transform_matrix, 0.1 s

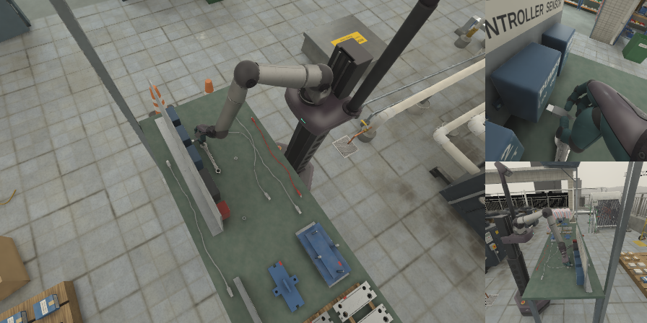R 589 -207 46, 38 -3 -93, -4 -100 1, 4, tips 19 33 106, 19 59 108, 6 45 63, -10 43 55, -22 42 50. Base. Camera 763 498 1227, -25 -36 -90, -87 49 5
matrix: 0.925 -0.038 0.378 0.589 -0.031 -0.999 -0.027 -0.207 0.379 0.013 -0.925 0.046; gripper: 0.004; thumb: 0.019 0.033 0.106; index: 0.019 0.059 0.108; middle: 0.006 0.045 0.063; ring: -0.010 0.043 0.055; little: -0.022 0.042 0.050
base: 0.000 0.000 0.000

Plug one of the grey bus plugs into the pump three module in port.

matrix: 0.925 -0.034 0.377 0.590 -0.027 -0.999 -0.025 -0.209 0.378 0.013 -0.926 0.046; gripper: 0.000; thumb: 0.020 0.041 0.102; index: 0.020 0.050 0.104; middle: 0.006 0.044 0.063; ring: -0.010 0.044 0.055; little: -0.021 0.042 0.050
